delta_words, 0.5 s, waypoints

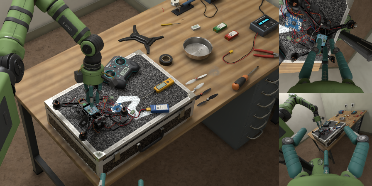R -16 1062 665, 2 7 100, 95 -30 0, 102. L -131 1282 1153, -2 97 -26, -8 -26 -96, 25. Camera 2250, 2 73 68, 100 -3 0

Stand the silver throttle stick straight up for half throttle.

R away 1 tipaway 0 open 1 L left 11 down 2 near 1 tipnear 1 tipleft 1
